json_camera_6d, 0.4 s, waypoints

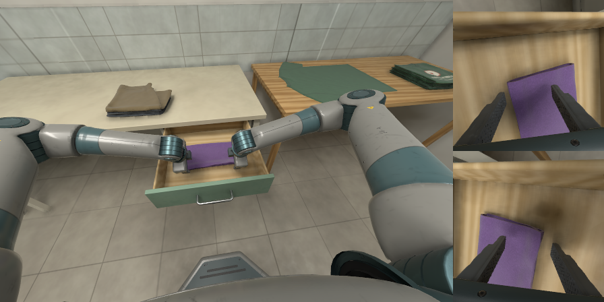R 42 38 752, -7 25 96, 12 96 -24, 81. L -194 55 733, -7 25 97, -12 -96 24, 81. Base. Head -8 48. Camera 1304, 0 -67 -75
{"right": {"position": [0.042, 0.038, 0.752], "rotation": [0.990, -0.104, 0.097, 0.125, 0.961, -0.245], "gripper": 0.081}, "left": {"position": [-0.194, 0.055, 0.733], "rotation": [-0.990, 0.104, -0.094, -0.124, -0.964, 0.237], "gripper": 0.081}, "base": [0.000, 0.000, 0.000], "head": [-0.140, 0.838]}

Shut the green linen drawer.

{"right": {"position": [0.042, 0.023, 0.733], "rotation": [0.990, -0.108, 0.091, 0.129, 0.957, -0.258], "gripper": 0.085}, "left": {"position": [-0.194, 0.043, 0.714], "rotation": [-0.990, 0.104, -0.095, -0.124, -0.961, 0.248], "gripper": 0.084}, "base": [0.000, 0.000, 0.000], "head": [-0.140, 0.838]}
